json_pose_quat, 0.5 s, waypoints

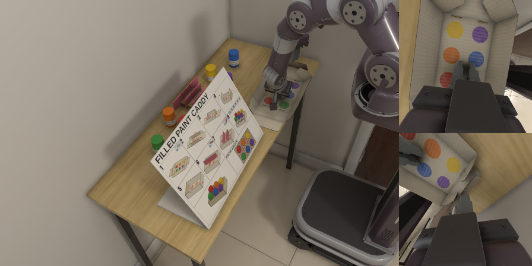R 415 -166 92, -1 0 -100, 78 -62 0, 0. L 398 -14 19, 4 -51 -86, -100 -5 -1, 16. Base. Camera 59 952 969, 41 -51 -75, -84 -53 -10
{"right": {"position": [0.415, -0.166, 0.092], "rotation": [0.001, 0.901, 0.434, -0.003], "gripper": 0.000}, "left": {"position": [0.398, -0.014, 0.019], "rotation": [0.177, 0.698, -0.665, 0.196], "gripper": 0.016}, "base": [0.000, 0.000, 0.000]}

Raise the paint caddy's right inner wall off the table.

{"right": {"position": [0.411, -0.106, 0.098], "rotation": [-0.002, 0.802, 0.597, -0.007]}, "left": {"position": [0.395, -0.016, 0.009], "rotation": [0.177, 0.699, -0.665, 0.192]}}
